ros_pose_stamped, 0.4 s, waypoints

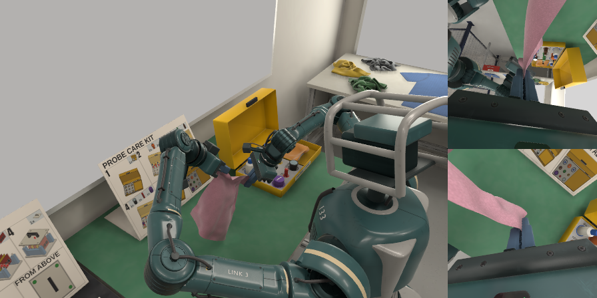R 430 -97 989, 46 19 -87, 72 -65 24, 2. L 422 46 1138, -19 -70 -69, 96 -28 1, 2. Base. Camera -57 705 1753, 49 -67 -56, -81 -59 0
right_pose: {position: {x: 0.4298, y: -0.0974, z: 0.9892}, orientation: {x: 0.872, y: 0.417, z: 0.256, w: 0.015}}
right_gripper: {position: 0.0018}
left_pose: {position: {x: 0.4224, y: 0.0461, z: 1.1385}, orientation: {x: 0.736, y: 0.551, z: -0.312, w: 0.241}}
left_gripper: {position: 0.0018}
base: {forward: 0.0000, left: 0.0000, turn_left: 0.000}

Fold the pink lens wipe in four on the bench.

right_pose: {position: {x: 0.4141, y: -0.1220, z: 1.0110}, orientation: {x: 0.849, y: 0.488, z: 0.192, w: 0.064}}
right_gripper: {position: 0.0000}
left_pose: {position: {x: 0.4147, y: 0.0474, z: 1.1263}, orientation: {x: 0.726, y: 0.562, z: -0.312, w: 0.246}}
left_gripper: {position: 0.0000}
base: {forward: -0.0001, left: -0.0001, turn_left: 0.000}
